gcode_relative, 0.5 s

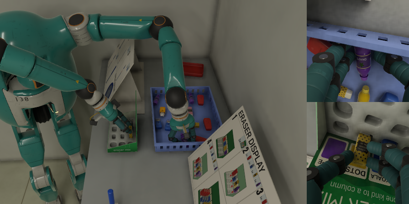R 368 290 64, 25 52 -82, -97 10 -23, 15, tips 0 -14 145, 12 20 147, -12 17 146. L 490 485 26, 6 24 -97, -32 -91 -25, 26, tips 0 29 143, 12 -16 156, -12 -12 156. Base. Camera 1104 35 862, -68 34 -65, 43 90 2

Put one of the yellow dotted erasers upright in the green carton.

T1 G91 G1 X1.0 Y1.9 Z0.7 A-2.5 B1.1 C0.1 S0.1
T2 G91 G1 X0.0 Y0.0 Z0.0 A0.0 B0.0 C0.0 S25.8
